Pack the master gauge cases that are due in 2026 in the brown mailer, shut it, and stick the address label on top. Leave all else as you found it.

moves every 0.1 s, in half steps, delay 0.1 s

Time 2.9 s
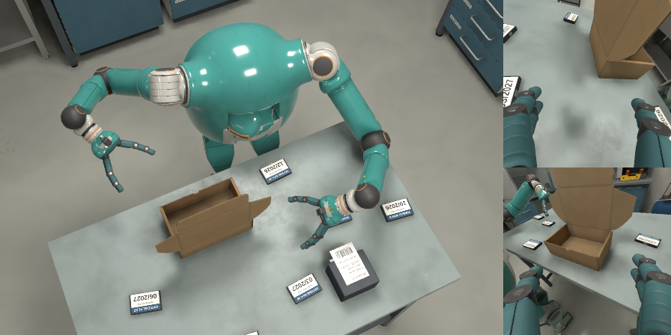C565 R419900438573546450441507420126t500425646i512574647m488574647e384915528 L543919403423563490473482595126t500575645i512426647m488426647e608918471

hold
B497498504
B488493515
B476485529
B465477542
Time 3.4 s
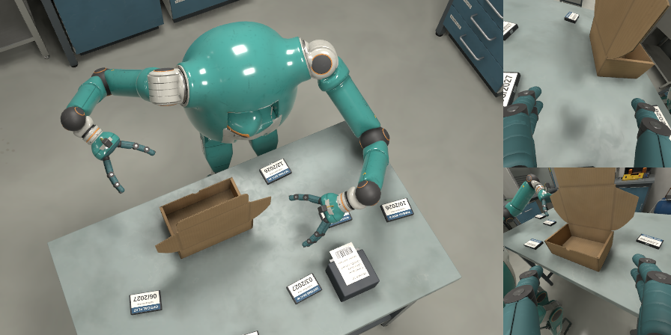C565 R419900437575547452443507418126t500425646i512574647m488574647e382915528 L544919406423562488470482594126t500575645i512426647m488426647e607918475

B457472551
B452468558
B450467561
B452467560
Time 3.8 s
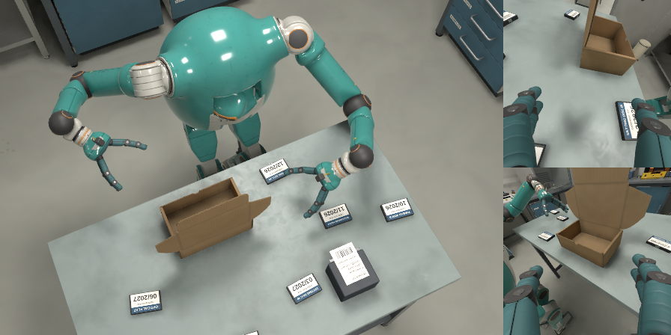C565 R414900441581546465458507410126t500425646i512574647m488574647e365915524 L543919430426562475455482588126t500575645i512426647m488426647e596918505

B456470555
B462475548
B471481537
B481488523
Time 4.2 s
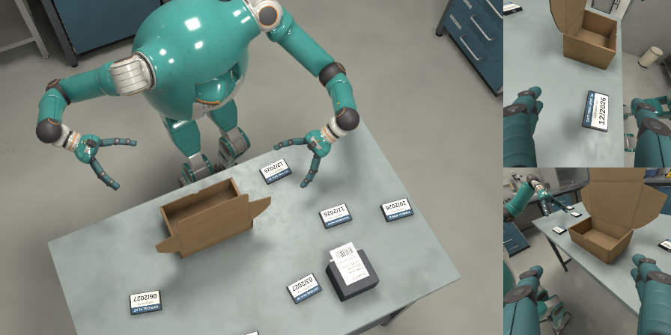C565 R409900443586546479473507404126t500425646i512574647m488574647e347915516 L538918453431563463442483579126t500575645i512426647m488426647e577918537

B492495509
hold
hold
hold
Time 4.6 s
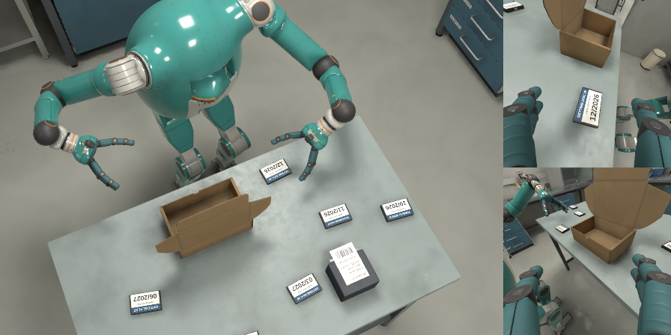C565 R409900442587546481475507403126t500425646i512574647m488574647e343915514 L537919456432563462440482578126t500575645i512426647m488426647e572918544

hold
hold
hold
hold
L498494503494506498500t500492500i500509500m500509500
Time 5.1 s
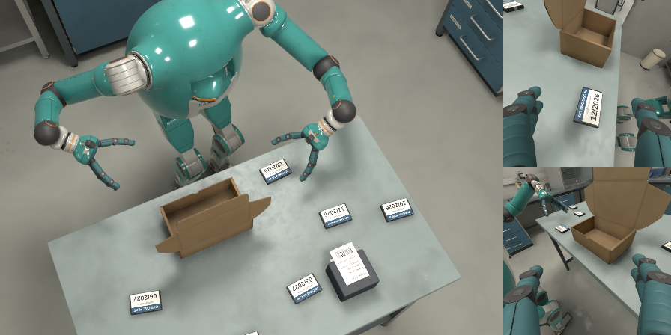C565 R409900442587546481475507403126t500425646i512574647m488574647e343915514 L537919456432563462440482578126t500575645i512426647m488426647e572918544

L494488505488512493500t500488500i500512500m500512500
L491484509483518490500t500489500i500511500m500511500
L490482510478522489500t500491499i500511499m500511499
L489482509478524489500t500493500i500511500m500511500
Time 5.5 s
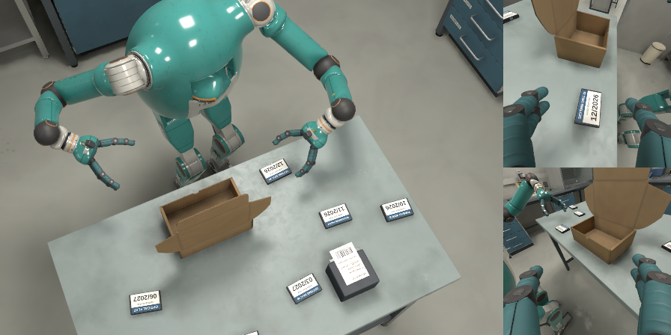C565 R409900442587546481475507403126t500425646i512574647m488574647e343915514 L536916458432562462446492584110t500565646i512437647m488437647e573918544

L489482509480522490500t500494500i500511500m500511500
L491484509483518493500t500494500i500505500m500505500
L494490505486512495500t500493500i500504500m500504500
L496494502492506497500t500498500i500501500m500501500
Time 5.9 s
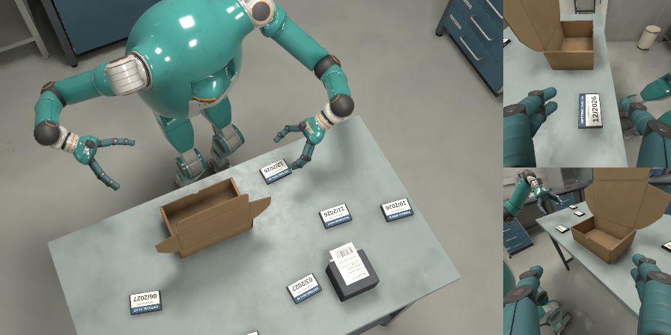C565 R409900442587546481475507403126t500425646i512574647m488574647e343915514 L534913460430562464460509591091t500557646i512449647m488449647e573917544

Lt500499500i500506500m500506500
Li500502500m500502500
Lt500498500i500502500m500502500
R500502500 L500504500t500497500i500499500m500499500
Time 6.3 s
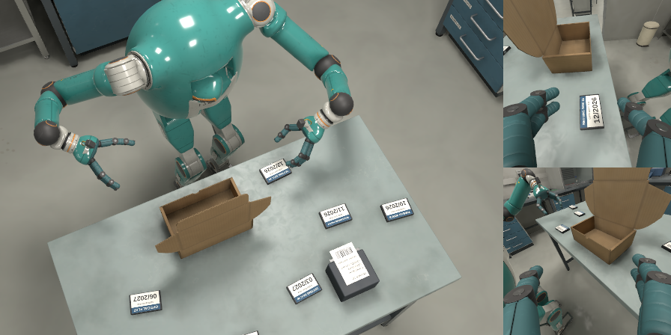C565 R409900442587546481475507403126t500425646i512574647m488574647e343915514 L533912460430561463463513592084t500554646i512452647m488452647e573917544

R501514498502500501500e493490510 L500518500502500501500t500495500i500502500m500502500e514504505
R501532498503500502500e489488519 L500540500503500502500t500498500i500499500m500499500e530516510
R500544500e493498522 L502552501t500499500e536530509
R500546500e499510522 L503546500e532534506
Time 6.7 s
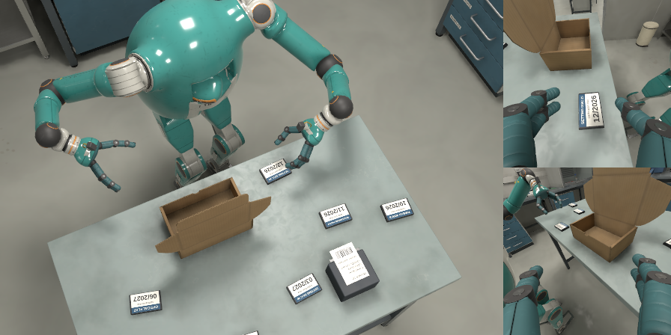C565 R409905442586548482475508403126t500425646i512574647m488574647e342914516 L533917460429561465463510592080t500550646i512453647m488453647e576919545

R500544500e503516520 L500538500e528530503
R499536502498500499500e504516515 L500528500498500499500e524528501
R499520502497500498500e500512510 L500514500497500498500e522520497
Re498504506 L500500500e514502498
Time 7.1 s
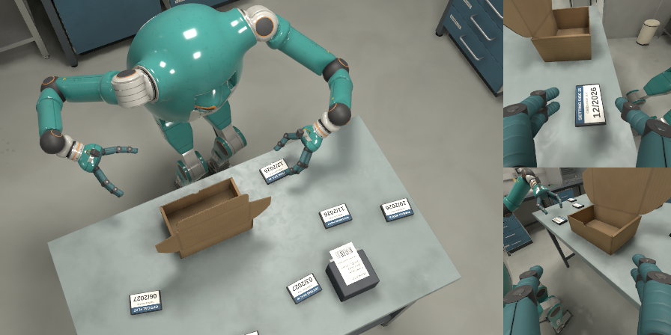C565 R409914442586547481475508403126t500425646i512574647m488574647e342917520 L533926460430561464463511592082t500550646i512452647m488452647e582926546

R500498500
hold
hold
hold
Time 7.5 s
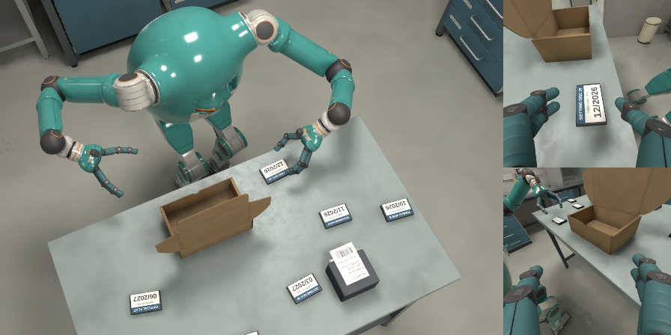C565 R409915442587546481475507403126t500425646i512574647m488574647e342917520 L533926460430562464463512592082t500550646i512452647m488452647e584926546

L485522494
L474544488
L474548488
L480544493
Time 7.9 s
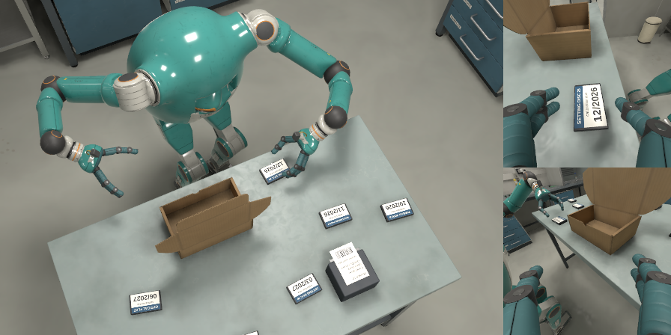C565 R409915442587546481475507403126t500425646i512574647m488574647e342917520 L531931459430562464463512592082t500550646i512452647m488452647e582929546

L488538496
L492532497
L497520498
L498506499
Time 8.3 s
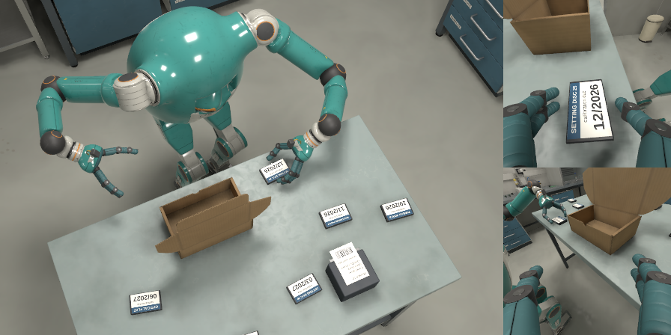C565 R409915442587546481475507403126t500425646i512574647m488574647e342917520 L527939458430561464463512592082t500550646i512452647m488452647e580933546

hold
hold
Lm500512500
L500502500498500499500m500508502
Lt500484500
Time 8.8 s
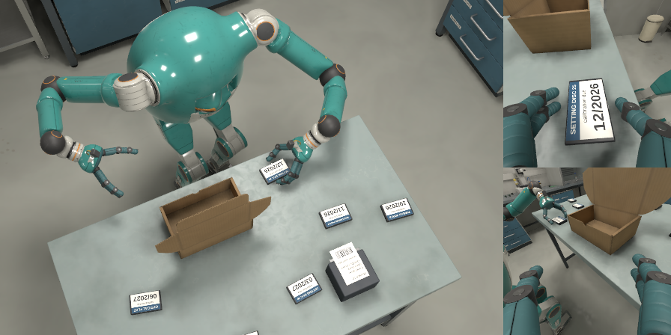C565 R409915442587546481475507403126t500425646i512574647m488574647e342917520 L527940457430561464463512592079t500550646i512452647m488456647e580933546

Lm500505502
Lm500507501
Lt500492499m500508501
Lt500493499m500509500
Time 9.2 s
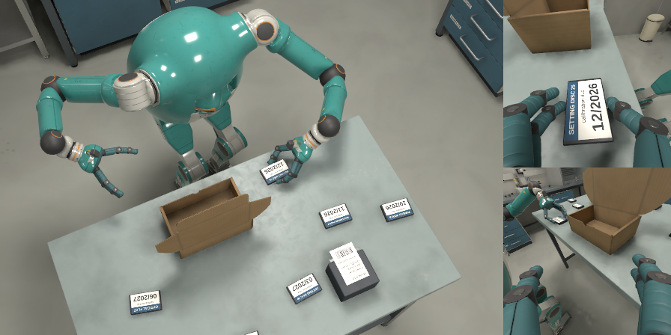C565 R409915442587546481475507403126t500425646i512574647m488574647e342917520 L527940457430562464463512592062t500536646i512452647m488462649e580933547

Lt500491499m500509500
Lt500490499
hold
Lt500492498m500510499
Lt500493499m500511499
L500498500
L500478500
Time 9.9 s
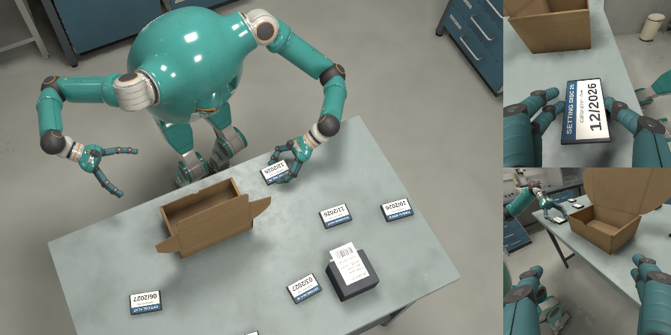C565 R409915442587546481475507403126t500425646i512574647m488574647e342917520 L527940458430562463463513592059t500533646i512452647m488461650e580934547

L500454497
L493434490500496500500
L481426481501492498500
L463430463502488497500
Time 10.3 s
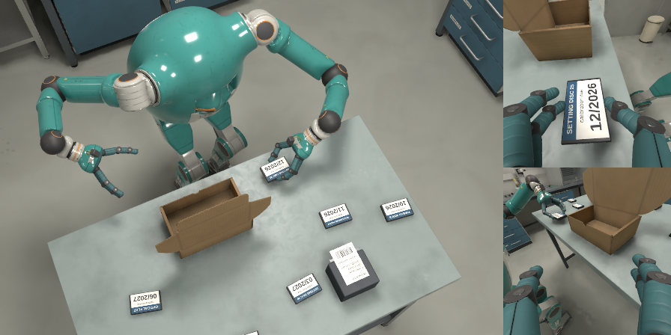C565 R409915442586546481475507403126t500425646i512574647m488574647e342917520 L527931457431562463462513592059t500533646i512452647m488461650e581929543

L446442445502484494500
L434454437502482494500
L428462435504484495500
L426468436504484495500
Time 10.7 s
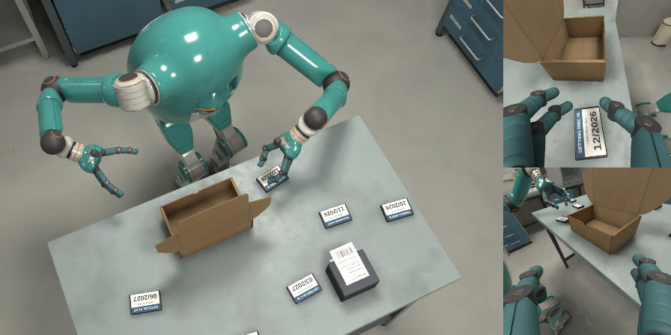C565 R409915442586547481475507403126t500425646i512574647m488574647e342917520 L516918446438565457452513587048t500527645i512451647m488471649e580921528

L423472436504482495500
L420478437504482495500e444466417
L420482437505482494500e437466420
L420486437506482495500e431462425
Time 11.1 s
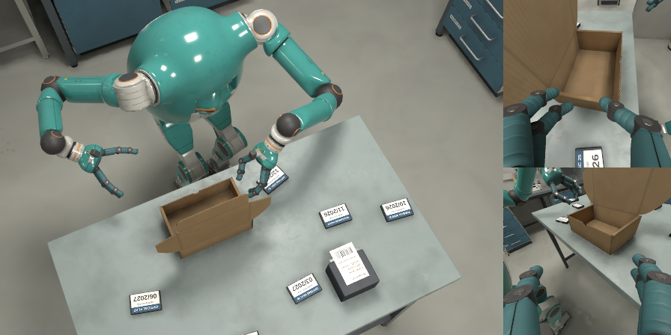C565 R409915442586547481475507403126t500425646i512574647m488574647e342917520 L499912432446569452442512581047t500526645i512451647m488472649e570912509

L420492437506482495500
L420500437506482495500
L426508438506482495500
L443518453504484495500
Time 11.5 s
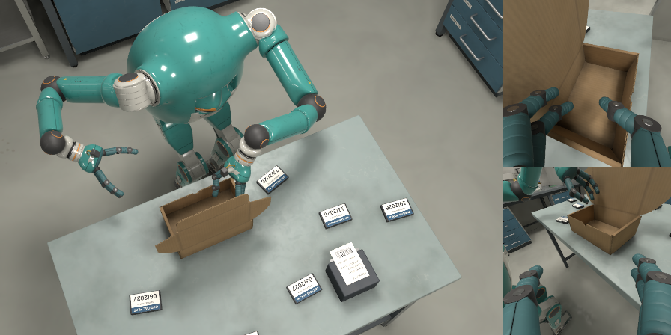C565 R409915442586547481475507403126t500425646i512574647m488574647e342917520 L481911417456574449432510573047t500526645i512451647m488472649e553903494

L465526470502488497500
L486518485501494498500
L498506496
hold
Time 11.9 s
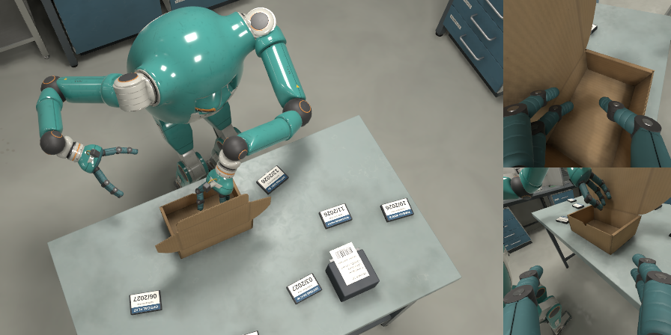C565 R409915442586547481475507403126t500425646i512574647m488574647e342917520 L472915410463577448426510567047t500526645i512451647m488472649e543900488

hold
L520502517499502502500t500514501i500509500m500489498
L542502534499504502500t500523501i500501500m500480498
L561498549499506502500t500522500i500498500m500480498e560528536
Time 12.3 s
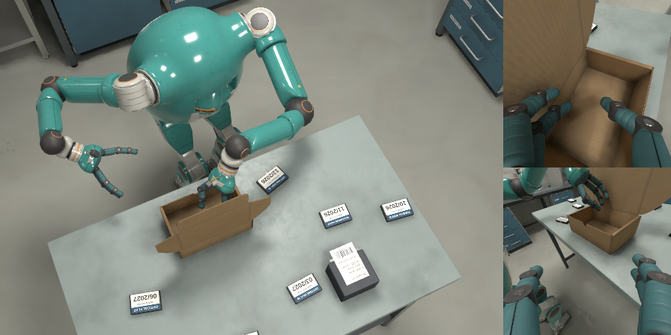C565 R409915442587546481475507403126t500425646i512574647m488574647e342917520 L475915412462576447427510568054t500532645i512455647m488468648e545901489

L569494558499508502500i500495500e569530545
L574494562498508503500e571526552
L577496561499510502500t500502500e569522558
L578500559499510502500
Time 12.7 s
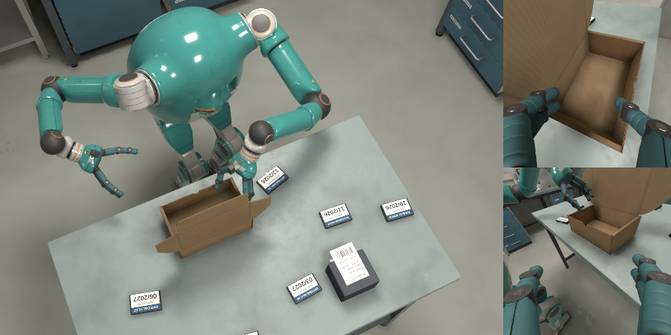C565 R409915442587546481475507403126t500425646i512574647m488574647e342917520 L491914425458574448431511571081t500550645i512451647m488451647e560907499

L576508558499508502500
L576512558499508502500
L577514557500508500500
L577518557500508500500
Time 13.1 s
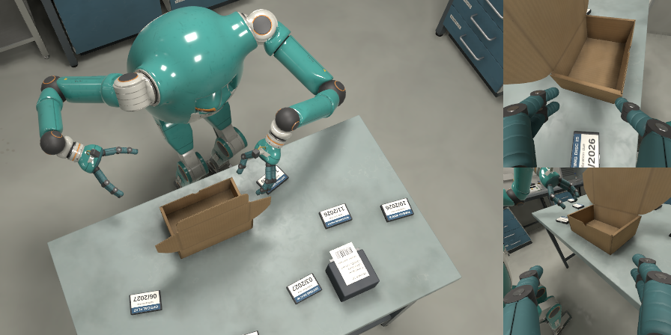C565 R409915442587546481475507403126t500425646i512574647m488574647e342917520 L508915438454573450435511575082t500550645i512451647m488451647e574912514

L576522556500508500500
L575528553499510502500e533526581
L569532548500510503500e523528577
L550536534500508503500
